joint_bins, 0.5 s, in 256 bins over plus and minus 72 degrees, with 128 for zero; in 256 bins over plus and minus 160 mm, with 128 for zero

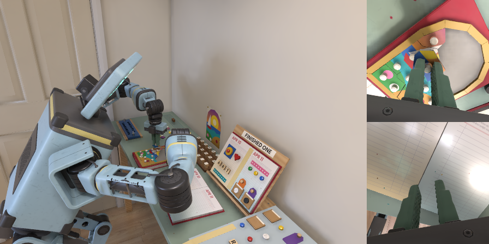R joints 137 55 -97 123 -81 89 -144, 438 -236 83, 1 0 -100, 51 -86 0, 21. L joints 139 32 -100 113 -78 84 -60, 456 110 80, 0 1 -100, 65 -76 0, 11. Torso joints 307. Base. Camera 63 -1037 769, 39 82 -42, 90 -43 1

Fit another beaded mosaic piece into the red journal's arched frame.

128 128 128 128 128 128 128 48 124 108 130 120 126 126 138 18 128 128 128 128
